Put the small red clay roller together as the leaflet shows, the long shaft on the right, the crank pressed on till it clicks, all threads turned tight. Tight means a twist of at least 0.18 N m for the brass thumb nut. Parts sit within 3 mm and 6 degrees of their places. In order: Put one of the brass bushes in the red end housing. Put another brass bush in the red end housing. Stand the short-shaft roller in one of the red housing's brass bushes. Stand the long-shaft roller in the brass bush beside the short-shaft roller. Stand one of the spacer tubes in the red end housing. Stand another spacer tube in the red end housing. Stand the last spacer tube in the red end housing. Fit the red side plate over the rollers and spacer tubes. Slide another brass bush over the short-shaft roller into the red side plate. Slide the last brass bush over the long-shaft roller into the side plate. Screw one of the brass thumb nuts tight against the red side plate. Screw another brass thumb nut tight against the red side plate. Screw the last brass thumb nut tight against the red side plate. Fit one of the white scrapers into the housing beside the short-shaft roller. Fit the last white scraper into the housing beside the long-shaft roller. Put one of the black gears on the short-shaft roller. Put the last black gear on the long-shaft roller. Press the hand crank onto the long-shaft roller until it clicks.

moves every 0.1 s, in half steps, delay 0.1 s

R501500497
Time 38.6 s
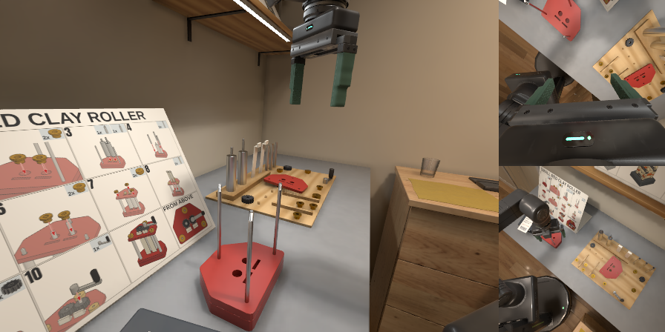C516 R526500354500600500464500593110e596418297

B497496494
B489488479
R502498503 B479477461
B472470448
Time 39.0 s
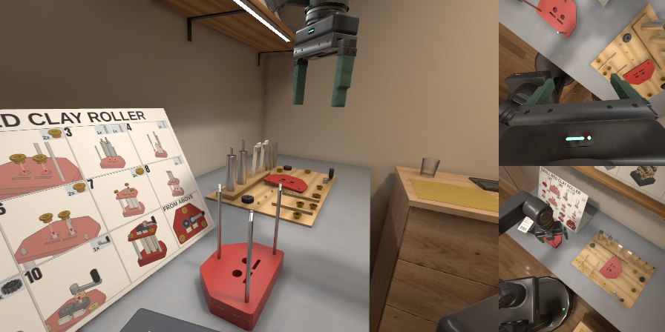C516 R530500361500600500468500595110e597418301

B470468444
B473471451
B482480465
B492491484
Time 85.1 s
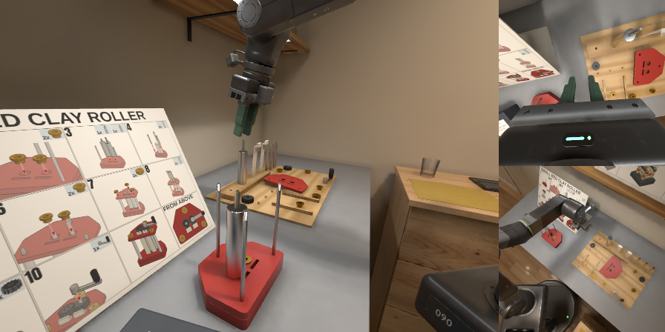C516 R494519393479597515560501580024e575427330

R503494625502514499500
R504500618503514501500
R502506603503514501500
R502520575501510502500
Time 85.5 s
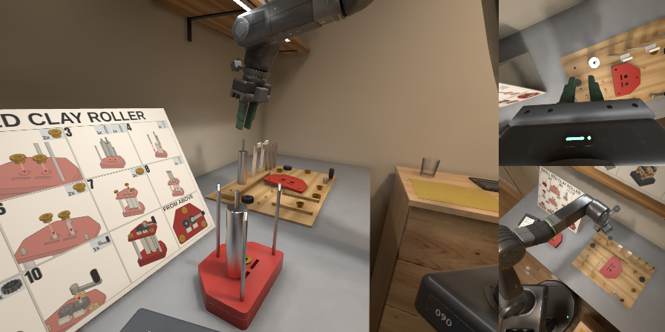C516 R494519420481597517568500573024e567434344

R501530546501506502500
R500528521
R500518504
R502508499
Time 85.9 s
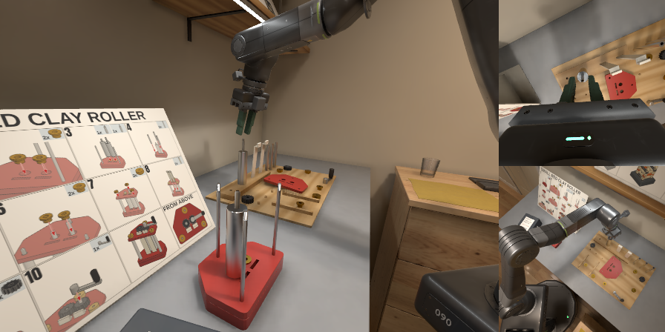C516 R494525429482597518571500571024e563439351

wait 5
R502498496
hold
hold
hold
R503510498
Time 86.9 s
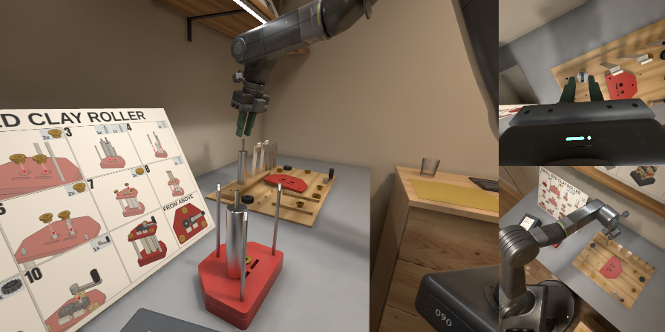C516 R494526429481597518571500571024e563439352

R503522498
R503534498
R502538499
R502534499
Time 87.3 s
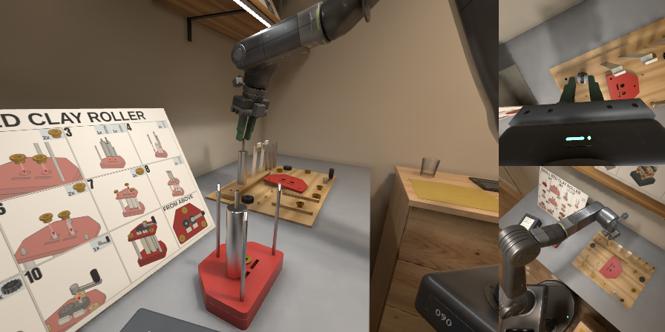C516 R494530429481597518571500571024e562440352

R502522499502500499476
R502510499
R502504499500500500500
hold
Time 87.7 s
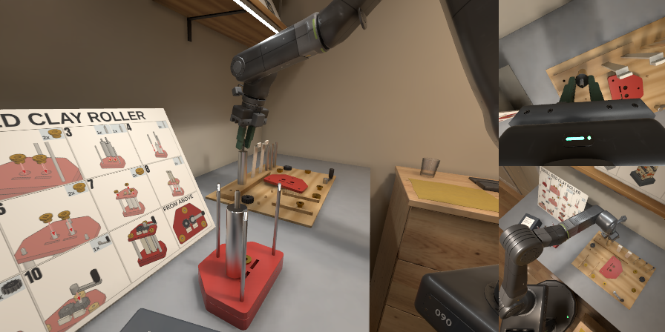C516 R494536429482597519571499571018e560442353

hold
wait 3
R503494498
R503488498
R501474497
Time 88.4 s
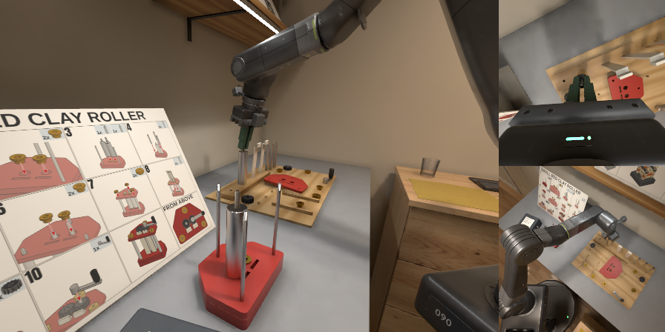C516 R494536429482597519571500571007e560442353

R501460495
R503452477500496500500
R504452456500492500500
R505462421500486500500
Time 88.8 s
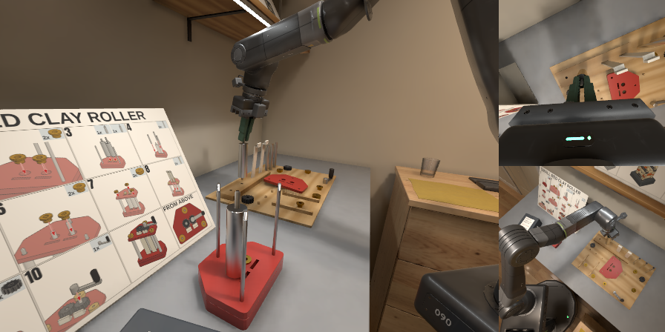C516 R494528426482597518570500572007e562439351

R505472393500482500500
R506480374500478500500
R506484367500476500500
R508488366500476500500
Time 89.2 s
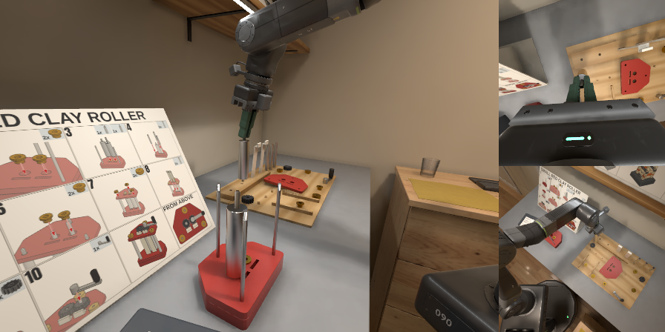C516 R495523403479597516559499581007e570431339

R508490366498476501500
R508490366498476501500
R507490364500476500500
R507490364500476500500
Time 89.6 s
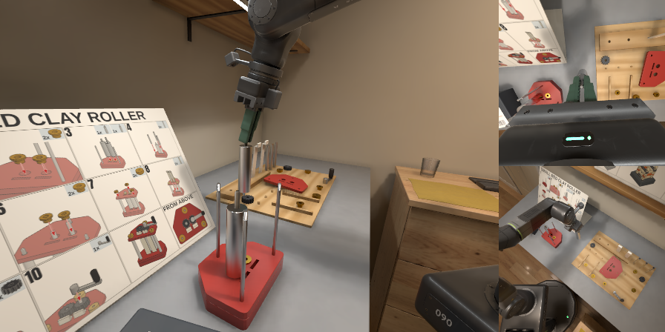C516 R497521374476596512543499590007e580424325

R505492365498474501500
R506494370498476501500
R508498378499478498500
R506508399499482498500
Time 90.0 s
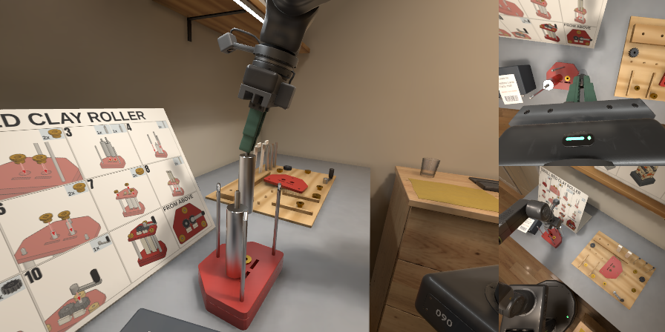C516 R498520346475596508527499596007e589421316

R504518426498486501500
R501528458498492501500
R502530480500496500500
R500524493
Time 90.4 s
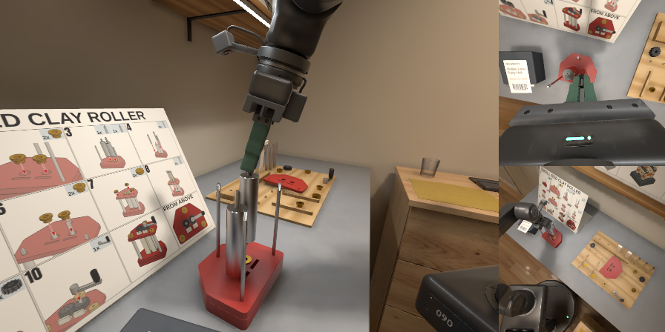C516 R499525332474596505518500598007e591420312

R501516497
R500506500
hold
R503498501
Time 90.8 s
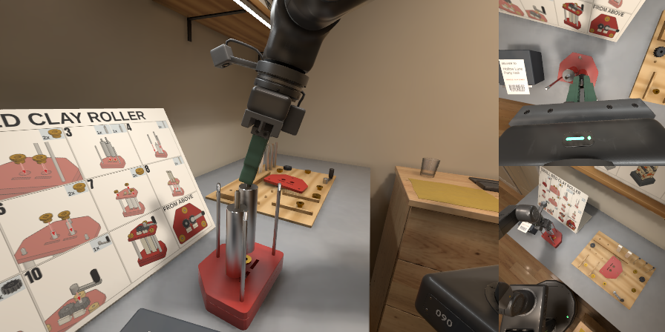C516 R498528332474597505518500598007e589421312

hold
hold
hold
hold
hold
R501498502
hold
hold
R502498499
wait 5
R503500498
hold
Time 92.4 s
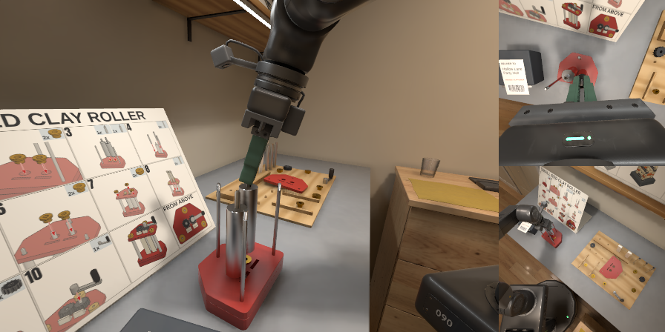C516 R498528332474597505518500598007e589421312

R503504498498500501500
R502506499
R502510499
R502510499
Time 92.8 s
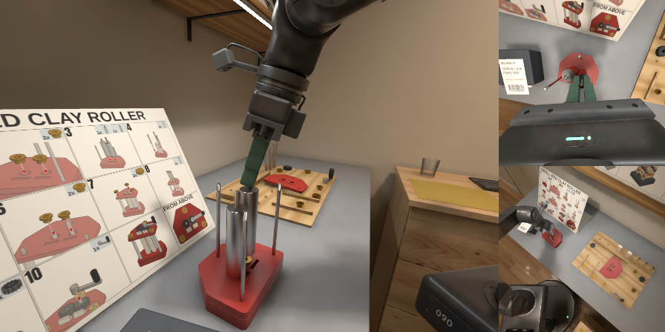C516 R499530332474596504518500598007e588421312

R502510499
R503508501
R503506501
R502500499499500498500
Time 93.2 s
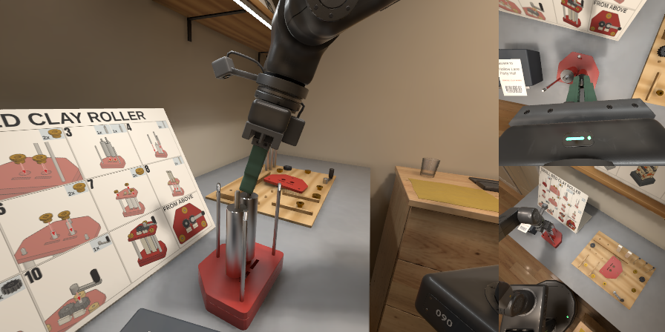C516 R499532332474596505518500598007e587421312

hold
hold
hold
hold
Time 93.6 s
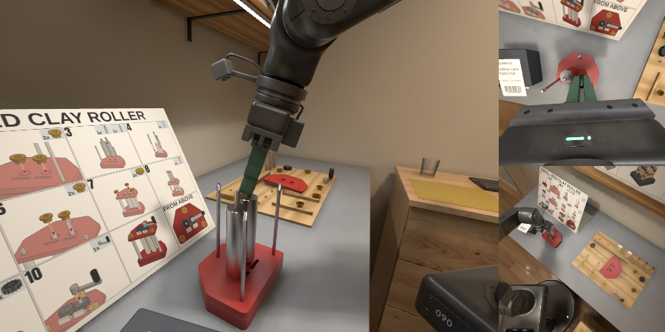C516 R499533332474597504518500598007e586421312

R502502499
R502506499500500500510
R502506499500500500509
hold
hold
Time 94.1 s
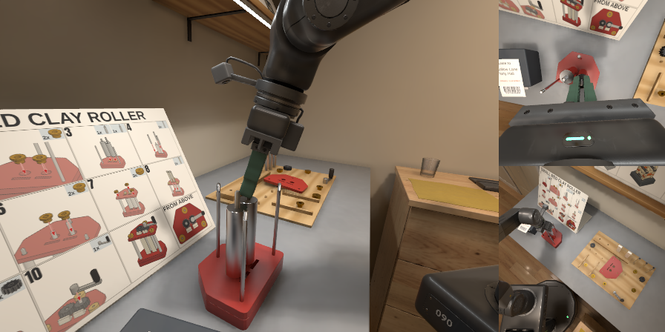C516 R498534332474597504518500598007e586421312

hold
hold
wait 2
R503488501
R502478499
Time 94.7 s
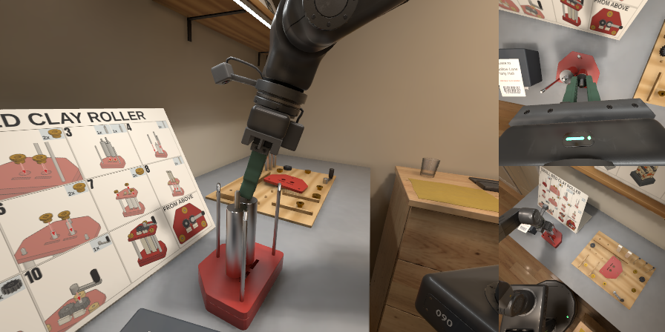C516 R499534332474597504518500598016e586421312

R502472499
R502470499
R503472501
R504474502500502500500
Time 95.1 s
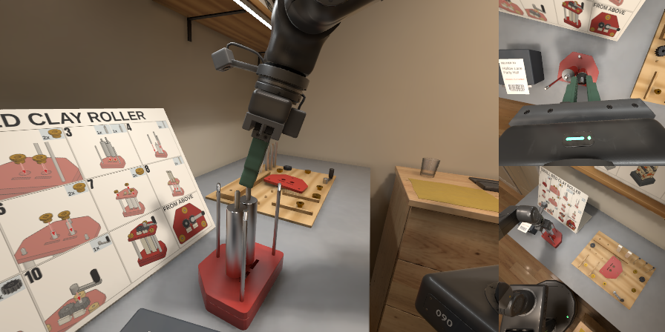C516 R499528332474597504518500598016e589421312

R504478507
R505480513500502500500
R506484522500504500500
R507486533500506500500
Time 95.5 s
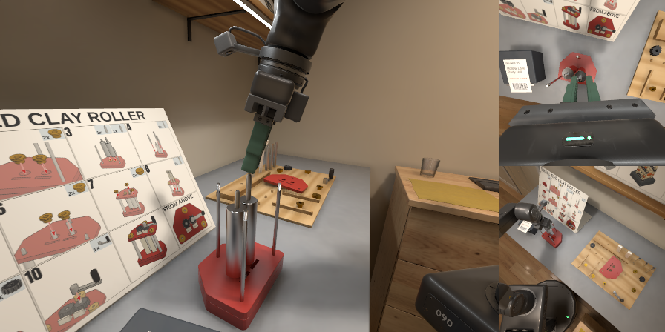C516 R499524333474597505519500598016e592420312

R510490557500508500500
R513492583500510500500
R515498607500514500500
R517502622502516499512
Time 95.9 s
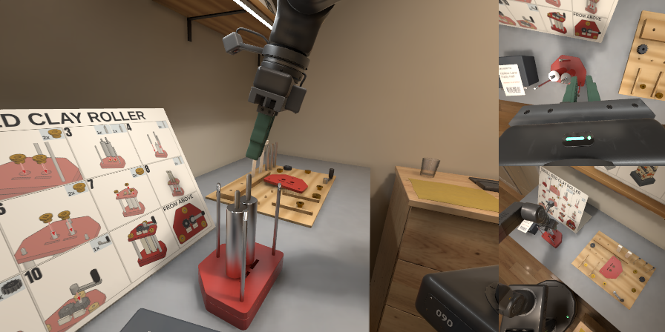C516 R501521345475597506525501597016e592420315

R517504629502516499500
R520506630502516499500
R520506630503516501500
R518506631503516501500
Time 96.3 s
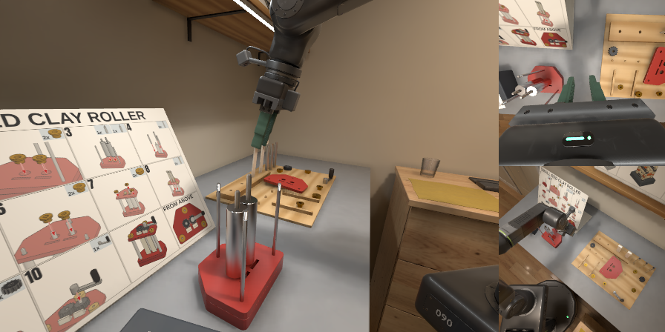C516 R504522372476597508536501593028e587422322

R518506631500516500500
R520506630500516500500
R520506630502516499500
R518504628503516501500
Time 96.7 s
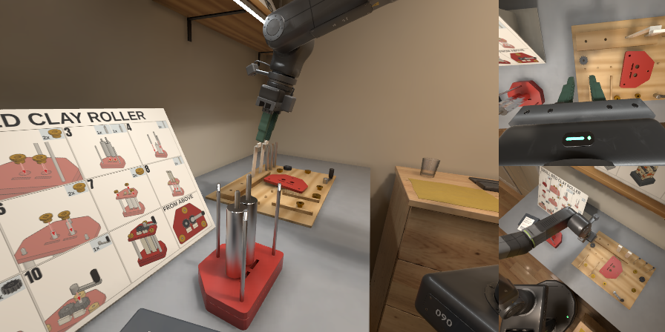C516 R508524401477597511546501589028e580426335

R518504628503516501500
R520504630502516499500
R518506628502514499500
R518506628503514501500
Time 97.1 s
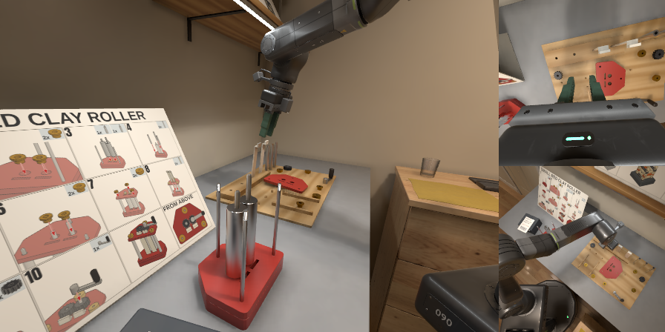C516 R512525429479597514556501583028e574433350

R518504628503516501500
R520506627500516500500
R518512619500516500500
R516518608503514501500
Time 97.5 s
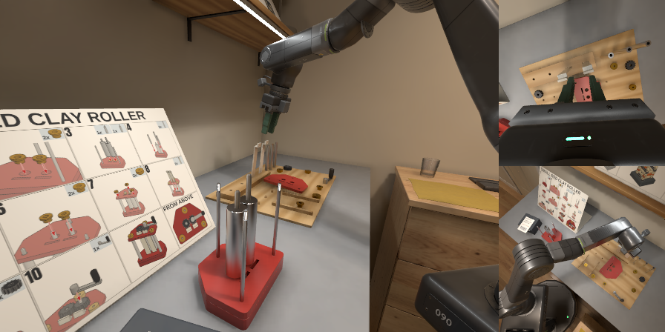C516 R515527457480597516565500576028e569445368

R513528578503510501500
R508536546
R505532520
R500520504
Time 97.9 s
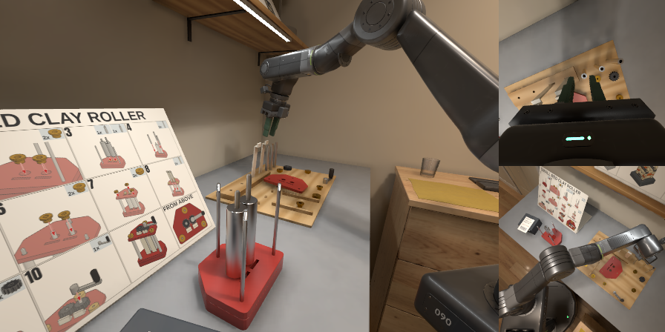C516 R518533475482597518571500571028e566457381

R501508497
R501502497500502500500
hold
hold
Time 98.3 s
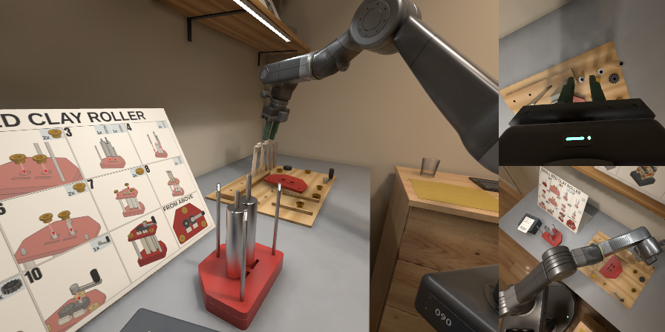C516 R518536475482597518571500571028e566459382

hold
hold
R501498497
R500498496
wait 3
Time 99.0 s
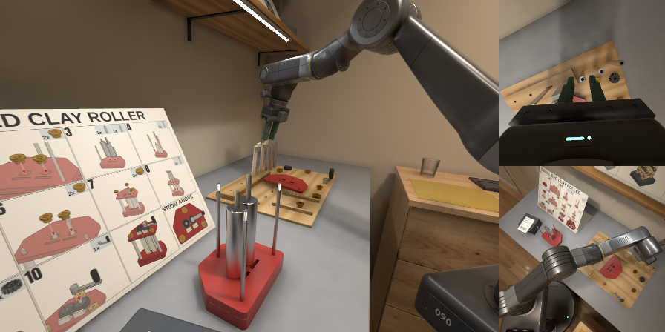C516 R518536475482597518571500570028e566459381

R502508499
R502522499
R502534499
R502538499
R502530499
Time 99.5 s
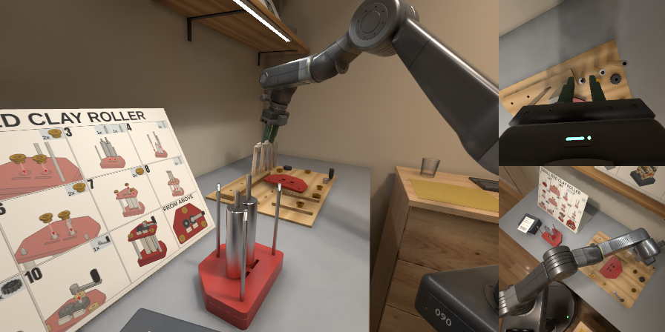C516 R518540475482597518571500570028e565460382

R501520497502498499472
R501510497
R501504497
hold
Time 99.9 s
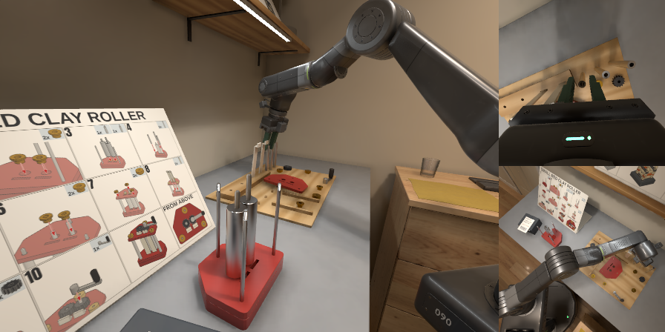C516 R518545475482597519570499571028e565461383

hold
hold
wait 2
R502486499
R502470499
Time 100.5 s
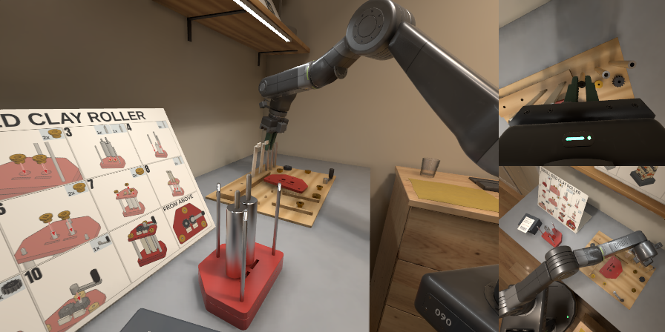C516 R518546475482597519570499571012e565461383

R503448494
R505436485
R514434460500496500500
R522444430500492500500
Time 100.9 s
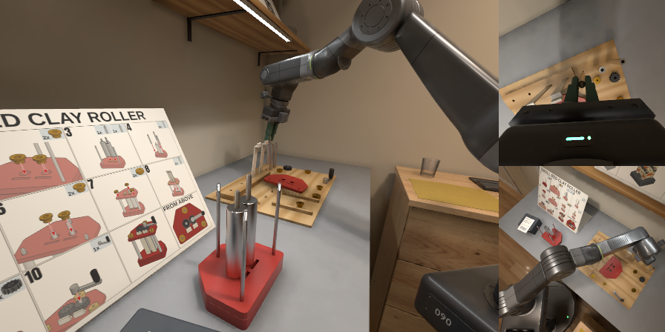C516 R519535473482597519570499571012e566457381

R515450399500490500500
R504458380500488500500
R488464371499488498500
R476468371497488499500
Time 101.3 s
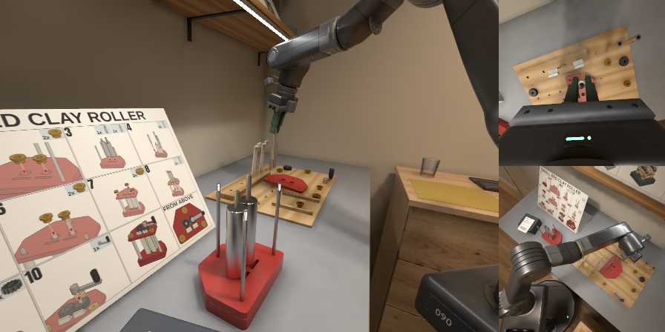C516 R521525451480596518564499576012e573441365

R467468371497486499500
R465468372498486501500
R464468370498486501500
R464468370498486501500
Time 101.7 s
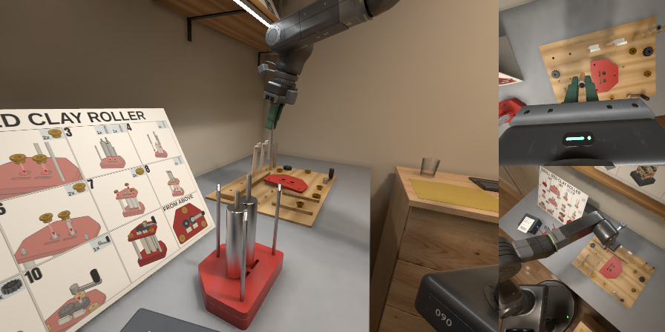C516 R514518424479597515557499582012e577430347

R464466370500486500500
R463466371500486500500
R463466371498486501500
R463466371497486499500
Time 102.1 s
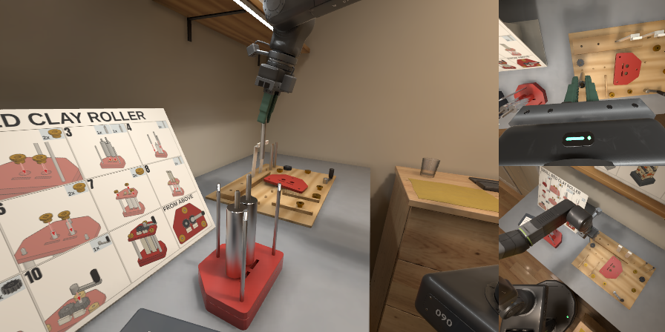C516 R506511396477596513548499588012e583424331

R461466372497486499500
R461466372498488501500
R461466372500488500500
R461466372500486500500
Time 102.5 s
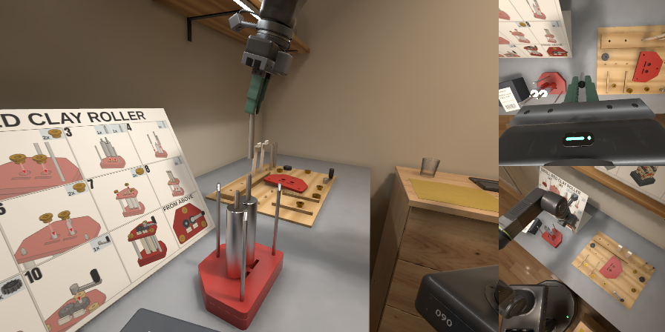C516 R498504369476597511539499592012e589421321

R459470373498486501500
R459472378498486501500
R465484395498488501500
R474500418498492501500
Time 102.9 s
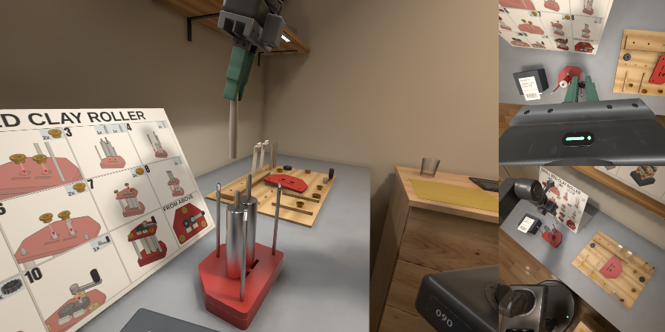C516 R490498343475597509530499595012e591420314

R483520450498494501500
R492530474
R497526490
R501516497
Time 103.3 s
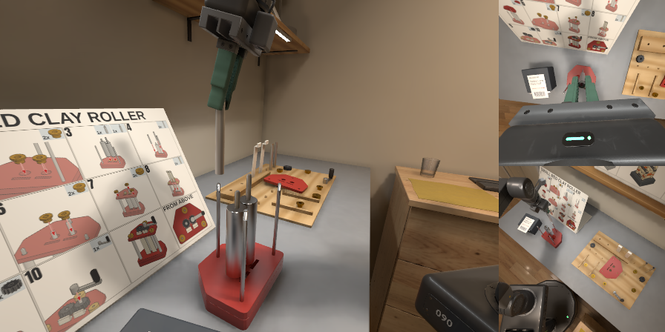C516 R487503333475597507526500596012e589421312

R503508501
hold
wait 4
R501500502
hold
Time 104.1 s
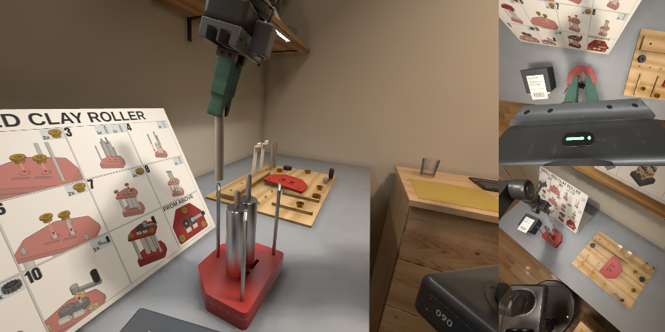C516 R487505333475597507526500596012e588421312

hold
hold
R502500499
R502502499
R502506499
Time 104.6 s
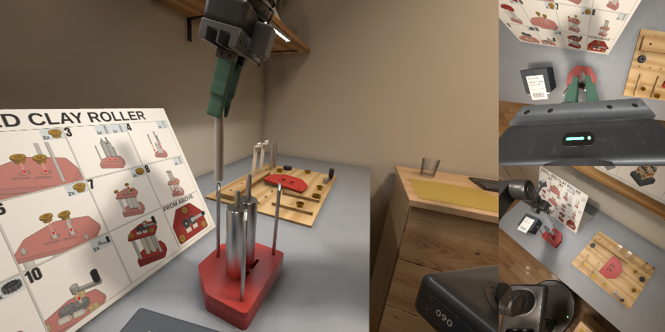C516 R487505334475597507526500596012e588421312

R502510499
R502512499
R502512499
hold
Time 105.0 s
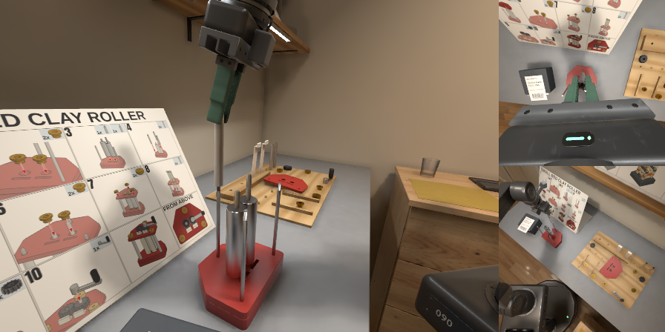C516 R487507334475597507526500596012e587421312

hold
hold
R503510501
R503522501
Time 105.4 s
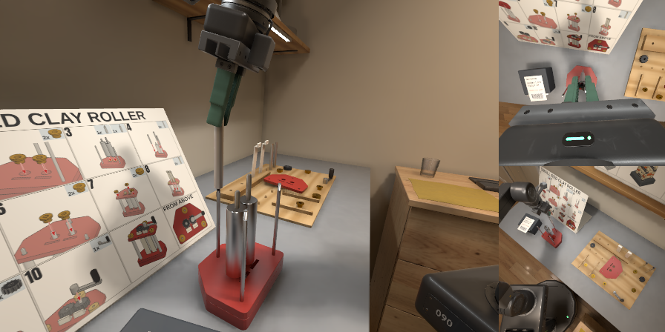C516 R487508333475596507526500596012e587421312

R502540499
R500554500
R502564499
R502566499
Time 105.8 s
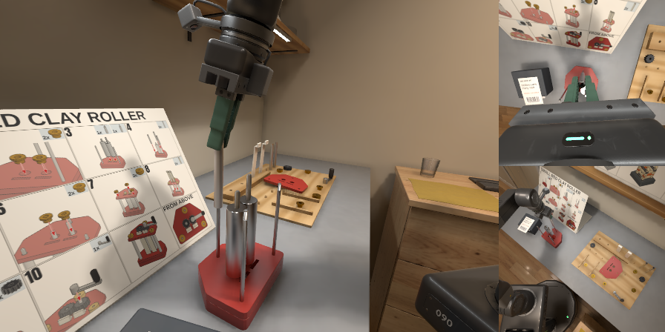C516 R487518334475597507526500596012e584422312

R502566499500500500500
R502566499
R503560501
R503550501
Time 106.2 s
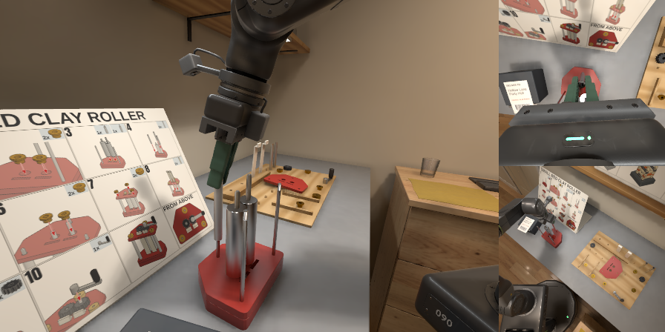C516 R487533334475597507526500596012e577424312

R502534499
R502522499500500500510
R503510498
R503504501
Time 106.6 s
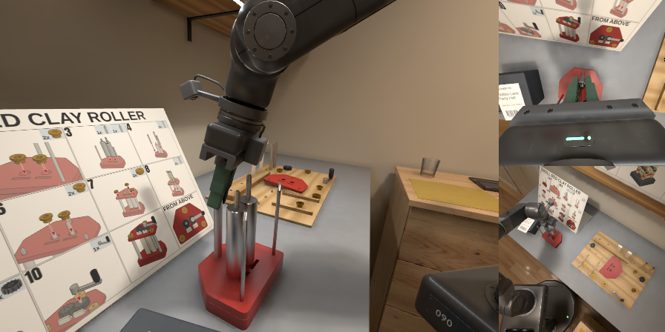C516 R487540334475597507526500596012e572426312

hold
hold
R502498499
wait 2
R502484499
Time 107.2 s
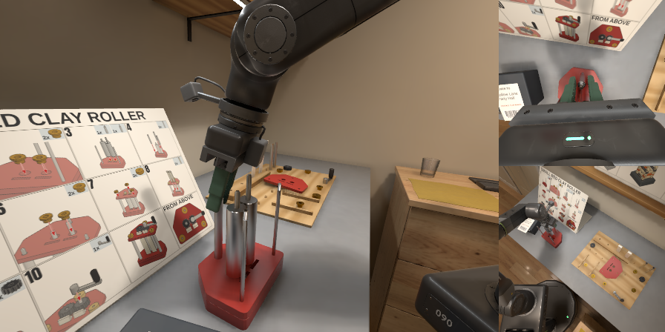C516 R487540334475597507526500596022e572426312

R502470499
R504460500
R506456503500502500500
R508458509
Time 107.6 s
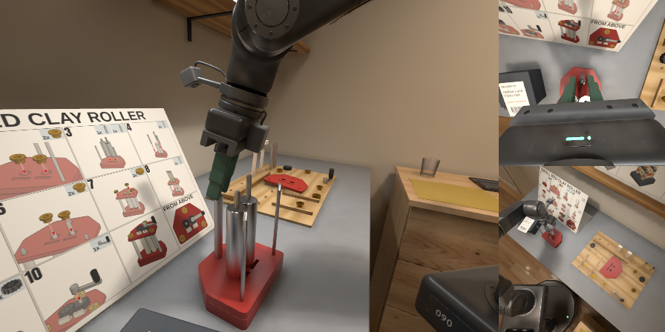C516 R487534334475597507526500596022e575425312

R510462517500502500500
R514470531500504500500
R517474550500506500500
R524482581500508500500
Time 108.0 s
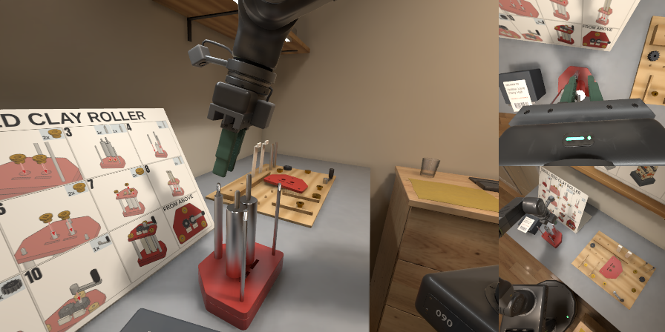C516 R489527339475597507529500596022e580423313

R529488606500510500500
R532494623500512500500
R533498629502512499506
R534502631502514499500
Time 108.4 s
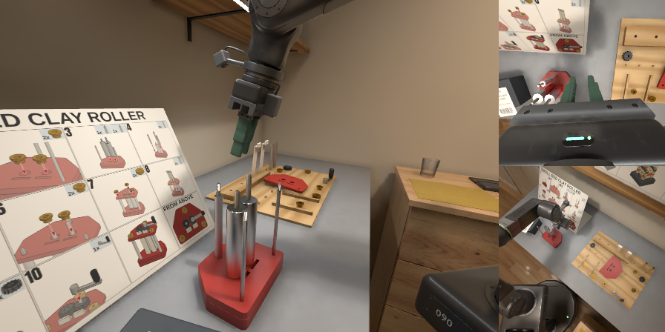C516 R495524362476597509536501593022e582423319

R534502631502514499500
R534502631503512501500
R532502632501512502500
R532502632500514500500
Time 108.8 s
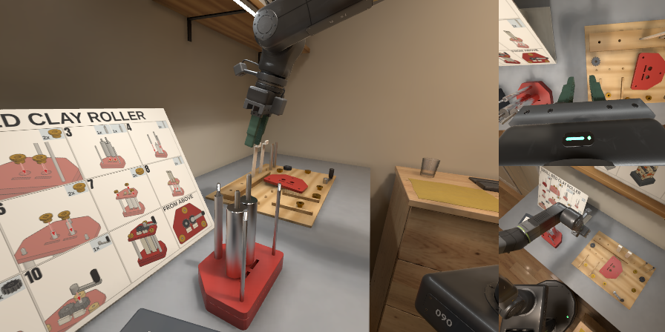C516 R502525391477597511545500589028e579425330

R532502632502514499500
R531502630503512501500
R533502629502512499500
R534500631502514499500
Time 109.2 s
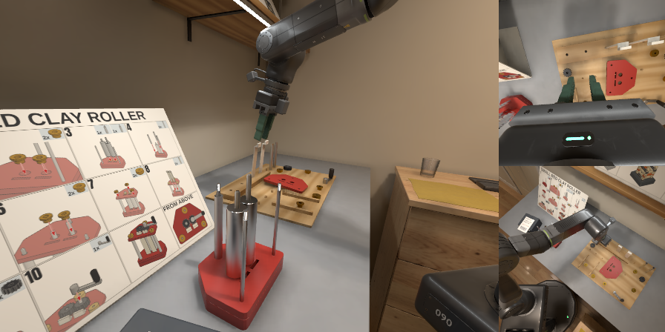C516 R508526419478597513553501585028e574430343

R532500632503514501500
R531502630503514501500
R531502630500514500500
R531502630500512500500
